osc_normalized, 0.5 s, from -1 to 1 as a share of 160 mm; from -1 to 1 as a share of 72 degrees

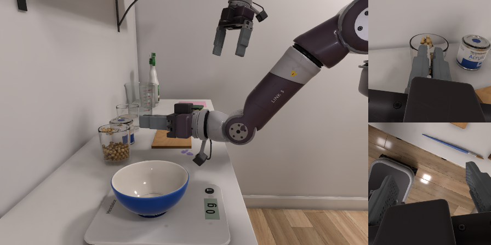R 503 -235 278, 22 14 -97, 56 -83 1, 94. L 720 -18 118, 96 -29 -4, -30 -95 -11, 8. Camera 606 557 285, 4 -96 -28, -100 -4 0

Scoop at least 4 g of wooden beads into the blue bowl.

[0.000, 0.000, 0.000, 0.000, 0.000, 0.000, -1.00, -0.004, 0.042, 0.014, -0.177, 0.034, 0.015, 1.00]
